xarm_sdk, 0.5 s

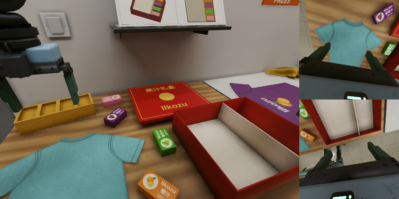R 335 -356 241, 0 0 -100, 0 -100 0, 110. L 547 141 197, 0 0 -100, 0 -100 0, 110. Base. Head -14 31. Camera 233 -22 365, 83 -21 -52, -25 -97 0
right.set_servo_cartesian([334.9, -355.8, 240.9, -180.0, 0.0, 0.0])
right.set_gripper_position(850)
left.set_servo_cartesian([547.1, 141.1, 196.6, 179.7, 0.1, 0.1])
left.set_gripper_position(850)
base.move(0.0, 0.0, 0.0)
head.move(-14.2, 31.4)

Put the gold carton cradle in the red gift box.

right.set_servo_cartesian([335.0, -355.9, 241.0, -180.0, 0.0, 0.0])
left.set_servo_cartesian([579.6, 219.4, 203.6, 179.8, 0.1, 0.5])
head.move(-14.1, 31.5)
